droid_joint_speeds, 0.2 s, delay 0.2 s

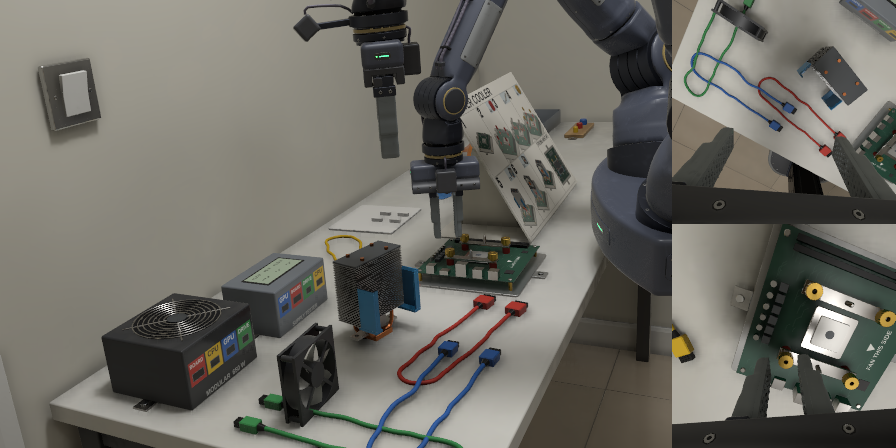R joints -33 51 -12 106 -16 34 122, 414 -27 83, 0 0 -100, -99 -14 0, 24. L joints -12 17 -15 90 -16 73 11, 456 286 311, -1 0 -100, 17 -99 0, 88. Torso joints 565. Base. Camera 320 1186 500, 22 -93 -31, -98 -20 -10

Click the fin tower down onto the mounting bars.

[0.30, -0.51, -0.01, -0.13, 0.02, 0.52, -0.48, 0.78, -0.16, 0.57, -0.15, 0.01, 0.19, -0.51, 1.22, 0.36, 0.000, 0.000, 0.000, 0.00]
